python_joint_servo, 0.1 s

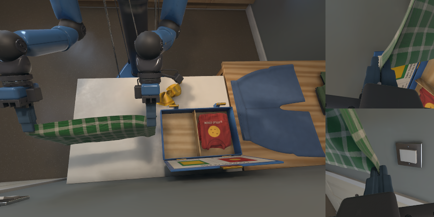R joints 11 14 121 9 -80 -98, 629 -285 441, 82 1 -57, 57 0 82, 2. L joints -21 16 117 -18 -81 -74, 628 73 441, 82 0 -57, -57 0 -82, 6. Torso joints 832. Base. Camera 751 64 947, -31 9 -95, 6 100 7
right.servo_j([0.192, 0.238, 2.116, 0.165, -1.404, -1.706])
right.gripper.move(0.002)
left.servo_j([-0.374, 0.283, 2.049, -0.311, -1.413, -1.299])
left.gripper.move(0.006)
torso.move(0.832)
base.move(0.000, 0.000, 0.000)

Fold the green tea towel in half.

right.servo_j([0.191, 0.242, 2.119, 0.165, -1.409, -1.706])
right.gripper.move(0.000)
left.servo_j([-0.374, 0.290, 2.051, -0.310, -1.423, -1.302])
left.gripper.move(0.003)
torso.move(0.822)
